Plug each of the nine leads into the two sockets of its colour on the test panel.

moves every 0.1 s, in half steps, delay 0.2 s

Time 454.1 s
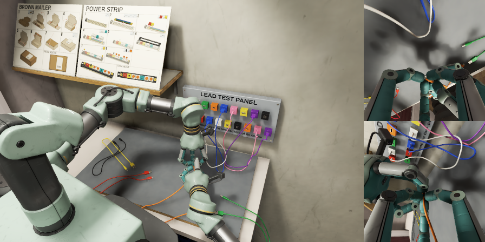C534 R503670420494518598484597482005t500488632i509505634m491505633e546676307 L503671425500600491587496451007t500513632i507496629m488494632e433599430

Li500501500
Rt500512492
hold
hold
Lt500499500m502503498
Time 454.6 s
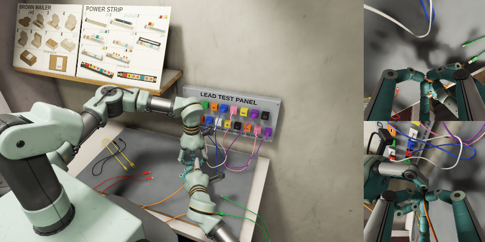C534 R503670420494518598484597482005t500489632i509505633m491505633e546676307 L503671425500600491587496451007t500513632i508496629m488494632e433599430

Lt500501500m501500500
Lt500502500i501499500m499499500
Lt500503500i503498500m497499500
Lt500504500i504497500m496498500
Li505497500m496498500
Lt500502500i505497502
Li504497502m498499500
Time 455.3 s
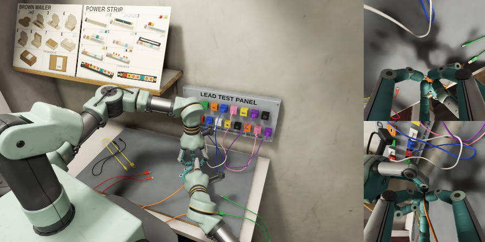C534 R503670420494518598484597482005t500489632i509505633m491505633e546676307 L503671425500600491587496451012t500516632i510495629m487493632e433599430

L498496500i503498502
L497490503t500501501
L495484511i502499501
L490476518502500500500
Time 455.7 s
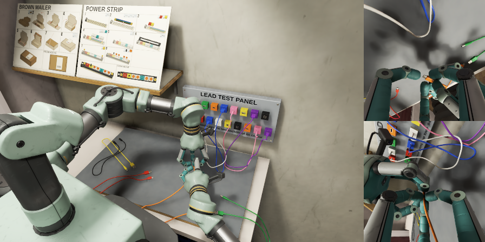C534 R503670420494518598484597482005t500489632i509505633m491505633e546676307 L503671425500600491587496451021t500519632i515491631m483491632e433599430

Ri485490484 L474474523506500499500
L449474523511500498500
L421476521515500499500
L396480515515500499500
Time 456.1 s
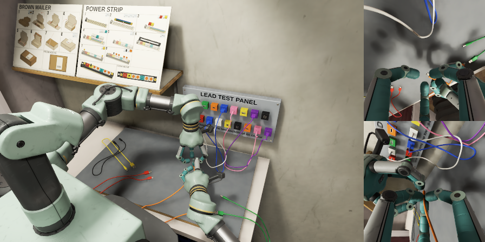C534 R503670420494518598484597482005t500489632i509505633m491505633e546676307 L502669428500600492587496451023t500519633i517490632m483491632e432597430

R502494499500502500500 L380482505
R512492501501506504500 L369482497
R532486503504512509500 L379482491502500500500
R554482506507520514500 L400486489
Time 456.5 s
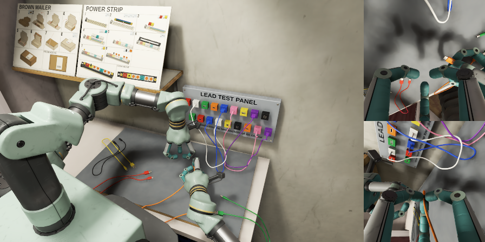C534 R503670420494518598484597482005t500489632i509505633m491505633e546676307 L488666431500600499587499451023t500519633i517490632m483491632e418593434

R578474510510528521500 L432490491
R597468514513536525500 L463494493
R611462515516540528500 L484496496
R617460517520542529500
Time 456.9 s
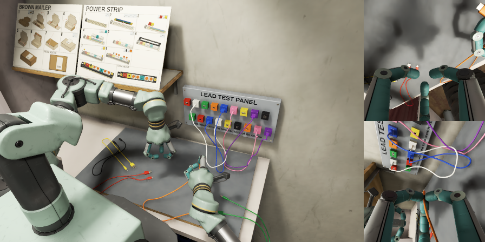C534 R510668422502515599476596486005t500489632i509505633m491505633e545677306 L471663430501600500587500451023t500519633i517490632m483491632e402591435

R619462517520542527500
R619462519522542528500
R611464528521538523500
R602468540518532519500
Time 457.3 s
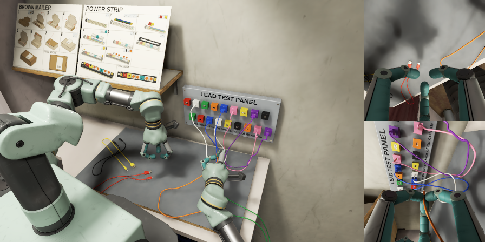C534 R529662425522508597460592502005t500489632i509505633m491505633e541681306 L469663429500600500587500451023t500519633i517490632m483491632e400591435

R588472555513524513500t500511493i485489484m515490486
R571478568508514508500
R556486570505508505500
R540490565
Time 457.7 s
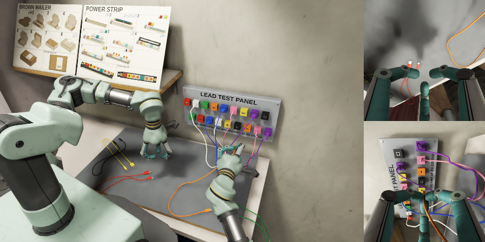C534 R545657429538502593452586518005t500489632i509505633m491505633e537682312 L469663429500600500587500451023t500519633i517490632m483491632e400591435

R527492551
R517494535
R508496518t500513491i484490485m516491486
hold
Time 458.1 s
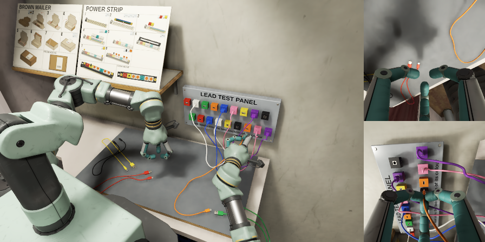C534 R555655441542500591450584523005t500489633i509505633m491505633e537677322 L469663429500600500587500451023t500519633i517490632m483491632e400591435

hold
hold
hold
hold
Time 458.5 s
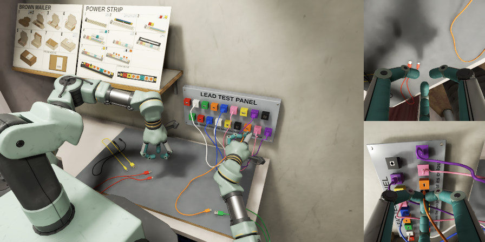C534 R556655444542500591450584523005t500489633i509506634m491506633e537676324 L469663429500600500587500451023t500519633i517490632m483491632e400591435

hold
R501498496
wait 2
R503496503
R506496510499498498500
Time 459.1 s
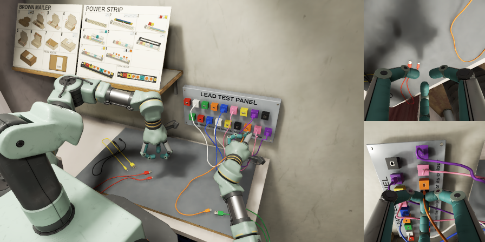C534 R556655444542501591450584523005t500489633i509506634m491506633e537676324 L469663429500600500587500451023t500519633i517490632m483491632e400591435

R512496519497498497500
R515496526495496497500
R515496526
R513496522497498497500
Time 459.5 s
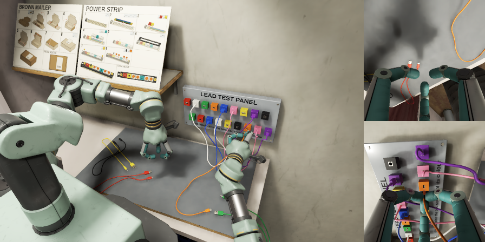C534 R557655446542501591451585521005t500489633i509506634m491506633e538675325 L469663429500600500587500451023t500519633i517490632m483491632e400591435

R510496517
R506496512
R504496509
hold
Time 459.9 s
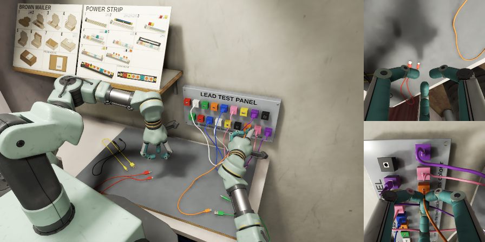C534 R559655450541502591452585519005t500489633i509506634m491506633e539672328 L469663429500600500587500451023t500519633i517490632m483491632e400591435

hold
R501498502
hold
hold
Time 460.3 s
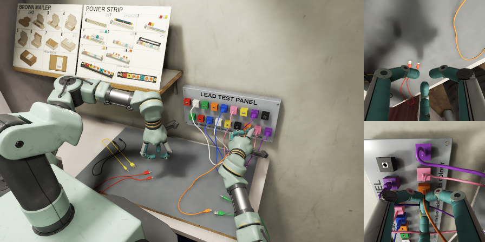C534 R559655451541502591452586519005t500489633i509506634m491506633e539671328 L469663429500600500587500451023t500519633i517490632m483491632e400591435

hold
hold
hold
R503496505t500515489i481488482m519489483
R504496509t500519485i476486475m524486476
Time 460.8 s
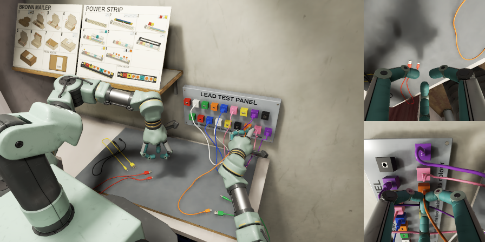C534 R559655451541502591452586519005t500489633i509506634m491506633e539671329 L469663429500600500587500451023t500519633i517490632m483491632e400591435

R507496514i476485474m524486475
R510496521
R511498523t500519484
R511498523
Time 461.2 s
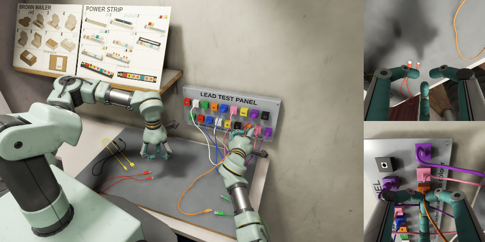C534 R560655451541502591452586519005t500490632i509506634m491506633e539671329 L469663429500600500587500451023t500519633i517490632m483491632e400591435

hold
hold
hold
hold
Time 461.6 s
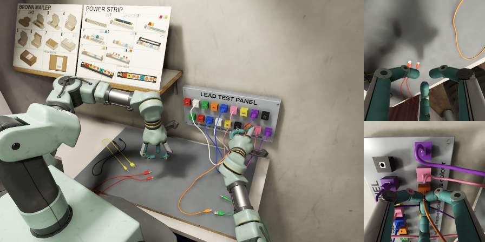C534 R560655453541502591452586519006t500489632i509506634m491506632e539670331 L468663429500600500587500451023t500519633i517490632m483491632e400591435

R506498508
R504498501t500519485m524486477
R502498499t500513489i481489481m518489484
Rt500502496i495497493m505497495
Rt500494500i505503498m495503500
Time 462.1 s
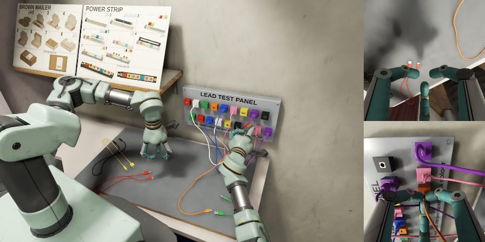C534 R560655453541502591452586519005t500489632i509506634m491506632e539670331 L469663429500600500587500451023t500519633i517490632m483491632e400591435

Rt500493500i507504499m493504501
Rt500493502i508505501m492505503
Rt500497501i504502501m495503502
Rm499501501
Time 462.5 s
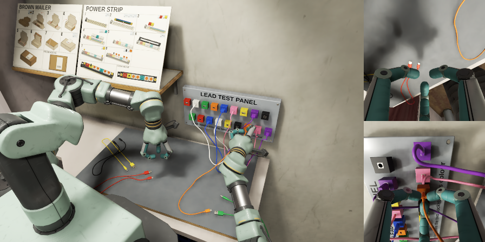C534 R560656453541502591452586519016t500483632i514508632m487508632e539670330 L469663430500600500587500451023t500519633i517490632m483491632e400591436

hold
R497496493
R495496487
R490492473
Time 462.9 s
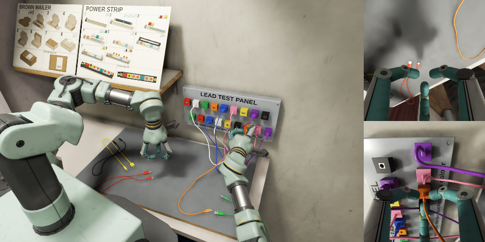C534 R560655453541502591452586519021t500482633i516509632m484509633e539670330 L469663429500600500587500451023t500519633i517490632m483491632e400591435

R486490462 L501498496t500499499
R481484448e506518466 L509500488500494500500t500499500i499500501m501500501
R478480437499500498500e508520459 L520502476500488500500
R473478430496500491500 L541510454500478500500m501500500
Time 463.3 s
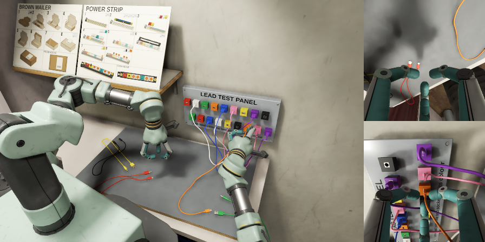C534 R559655449541502591452586519021t500482633i516509632m484510633e540671328 L469663429500600500587500451022t500519632i517490632m483491632e400591435

R472480426492500480500 L560516434500470500500
R469482421486500462500 L577522417500462500500
R466486418480500446500 L585524409500458500500
R469488413474500436500 L588526403500454500500
